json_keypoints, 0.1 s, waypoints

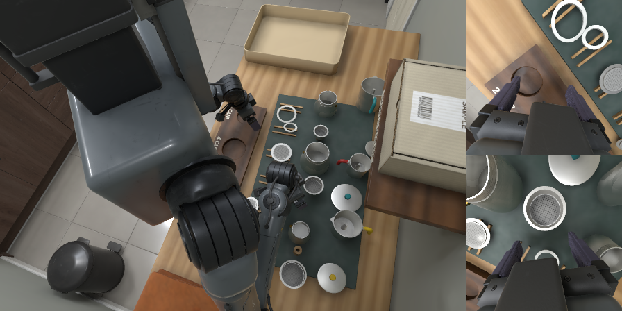R 274 -116 58, 24 0 -97, 0 -100 0, 94. L 274 215 60, 25 1 -97, 1 -100 -1, 94. Base. Camera 73 -364 970, 8 45 -89, 91 -40 -13
{"right": {"points": [244.7, -115.7, 174.1, 273.6, -58.7, 57.6, 274.1, -172.7, 57.7]}, "left": {"points": [244.3, 213.3, 176.2, 274.4, 157.6, 59.4, 273.7, 271.6, 60.5]}, "base": [0.0, 0.0, 0.000]}

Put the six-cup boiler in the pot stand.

{"right": {"points": [245.6, -116.0, 174.4, 274.0, -58.9, 57.9, 274.1, -172.9, 57.8]}, "left": {"points": [244.7, 212.8, 176.1, 274.8, 157.2, 59.3, 274.0, 271.2, 60.4]}, "base": [4.6, -8.0, 0.009]}
